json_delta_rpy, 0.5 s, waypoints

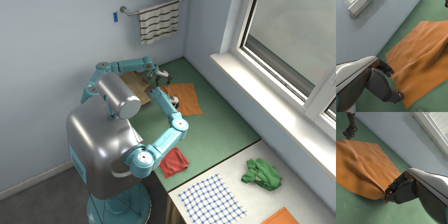R 538 109 853, 0 0 -100, 97 -25 0, 0, tips 15 37 126, 23 50 126, 4 51 126. L 633 333 844, 0 0 -100, -91 40 0, 58, tips 15 -10 124, 21 -83 125, 4 -83 125. Base. Camera -193 -743 2218, 40 48 -78, 80 -60 3

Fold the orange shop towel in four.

{"right": {"position": {"x": -0.1, "y": 0.1, "z": 0.0}, "rotation": {"roll": 0.1, "pitch": 0.0, "yaw": 0.2}, "thumb": {"thumb_x": 1.3, "thumb_y": 18.2, "thumb_z": -6.0}, "index": {"index_x": -3.0, "index_y": -11.2, "index_z": -4.8}, "middle": {"middle_x": 0.5, "middle_y": -5.9, "middle_z": -2.9}}, "left": {"position": {"x": -2.3, "y": 1.3, "z": -15.8}, "rotation": {"roll": 0.0, "pitch": 0.0, "yaw": 0.2}, "thumb": {"thumb_x": -0.7, "thumb_y": 0.2, "thumb_z": -0.3}, "index": {"index_x": 0.6, "index_y": -0.4, "index_z": 0.7}, "middle": {"middle_x": -0.5, "middle_y": -0.2, "middle_z": 0.7}}, "base": {"forward": -0.6, "left": -0.3, "turn_left": 0.0}}
